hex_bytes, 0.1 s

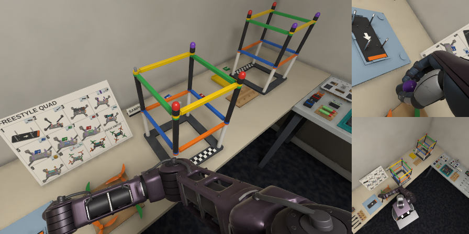R -336 602 126, -1 100 0, -91 -1 41, 14, tips 13 24 104, 20 50 105, 5 52 105, -8 33 50, -18 33 45. Base. Head -23 47. Camera 1480, 0 73 68, 100 0 0

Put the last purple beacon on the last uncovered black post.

7688067018097FA867FF780080D80080080080080080080080180C7F4800800800800800800800800
